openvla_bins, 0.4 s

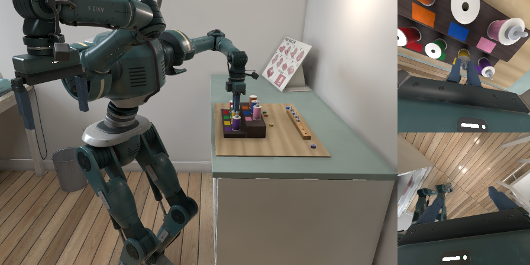R -283 -38 661, 0 92 40, -59 33 -74, 110. L 159 -106 1411, 0 92 40, 15 40 -91, 16. Base. Camera 568, 0 -92 -40

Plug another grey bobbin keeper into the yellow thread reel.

128 128 128 128 128 128 255 128 129 129 128 128 128 25 128 128 128
